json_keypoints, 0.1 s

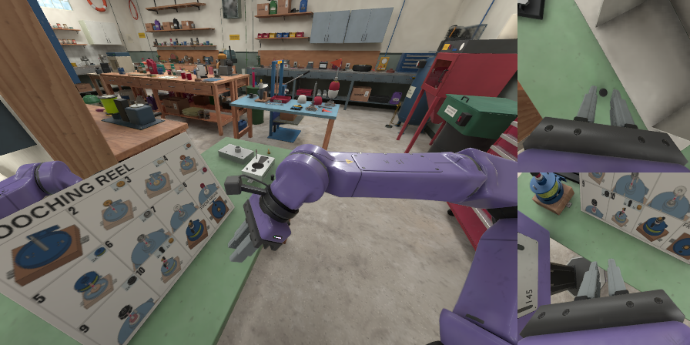R 333 -28 162, -1 58 -81, 100 1 0, 18. L 587 296 56, 8 -42 -91, -98 -18 0, 27. Base. Camera 135 -22 495, 79 -20 -58, -25 -97 0
{"right": {"points": [334.3, -97.8, 259.7, 314.0, -27.9, 162.4, 352.4, -27.5, 162.3]}, "left": {"points": [577.9, 346.1, 164.5, 564.0, 291.9, 55.8, 610.2, 300.5, 55.7]}, "base": [0.0, 0.0, 0.000]}

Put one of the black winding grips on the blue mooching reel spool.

{"right": {"points": [334.1, -97.9, 259.5, 313.8, -28.0, 162.2, 352.1, -27.6, 162.1]}, "left": {"points": [579.0, 336.7, 145.1, 565.4, 282.3, 36.4, 611.5, 291.0, 36.5]}, "base": [-0.1, 0.0, 0.000]}
